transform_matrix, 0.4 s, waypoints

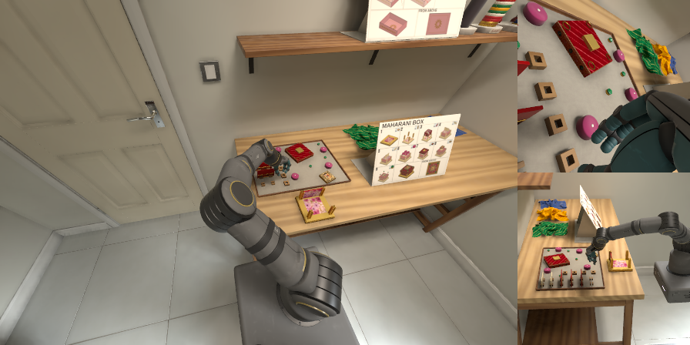R 505 -79 94, -11 -7 -99, 43 -90 2, 23, tips 13 22 104, 18 57 105, 4 57 106. Base. Camera 16 141 681, 65 -15 -75, -23 -97 0
matrix: 0.895 0.434 -0.105 0.505 0.428 -0.901 -0.074 -0.079 -0.127 0.021 -0.992 0.094; gripper: 0.023; thumb: 0.013 0.022 0.104; index: 0.018 0.057 0.105; middle: 0.004 0.057 0.106
base: 0.000 0.000 0.000

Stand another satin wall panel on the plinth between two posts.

matrix: 0.532 0.843 -0.074 0.535 0.833 -0.538 -0.133 -0.049 -0.152 0.009 -0.988 0.088; gripper: 0.022; thumb: 0.013 0.021 0.104; middle: 0.004 0.058 0.105
